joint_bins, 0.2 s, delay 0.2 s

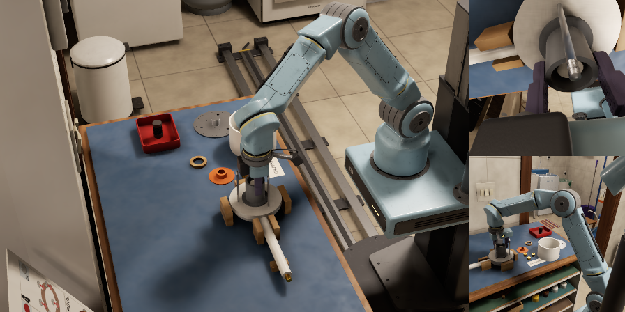R joints -13 30 20 86 -33 78 14, 545 239 984, 0 0 -100, -2 -100 0, 45. Torso joints 427. Camera 911 1550 2172, -18 -76 -62, -97 26 -3

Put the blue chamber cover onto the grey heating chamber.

128 128 128 127 128 130 127 208 128
